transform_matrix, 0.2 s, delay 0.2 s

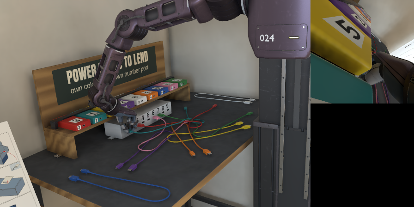R 63 -568 873, -9 2 -100, -97 22 9, 7, tips 10 34 103, 23 54 107, 4 53 107, -9 36 47, -19 35 43. Base. Camera 937 242 1322, -76 -58 -29, -59 81 -9
matrix: -0.222 -0.971 -0.092 0.063 -0.975 0.221 0.025 -0.568 -0.004 0.095 -0.995 0.873; gripper: 0.007; thumb: 0.010 0.034 0.103; index: 0.023 0.054 0.107; middle: 0.004 0.053 0.107; ring: -0.009 0.036 0.047; little: -0.019 0.035 0.043
base: 0.000 0.000 0.000

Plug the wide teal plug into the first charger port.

matrix: -0.212 -0.974 -0.081 0.059 -0.977 0.212 0.013 -0.569 0.005 0.082 -0.997 0.873; gripper: 0.000; thumb: 0.015 0.056 0.092; index: 0.017 0.034 0.099; middle: 0.004 0.035 0.098; ring: -0.009 0.036 0.046; little: -0.018 0.035 0.043
base: 0.000 0.000 0.001
